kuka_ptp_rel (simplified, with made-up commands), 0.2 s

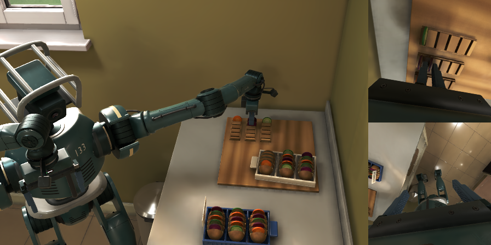R joints 152 18 -110 85 -33 99 -119, 348 -57 377, 0 0 -100, 0 -100 0, 110. L joints 119 61 90 59 63 75 -67, 48 780 48, -2 0 -100, 76 -65 -1, 12. Torso joints 341. Base. Camera 1137 -95 1136, -70 36 -62, 50 86 -7

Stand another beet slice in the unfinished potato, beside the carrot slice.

L: PTP_REL {A1 -0.05, A2 -0.18, A3 0.13, A4 0.29, A5 -0.02, A6 -0.08, A7 -0.07}
L: GRIP(9.0)
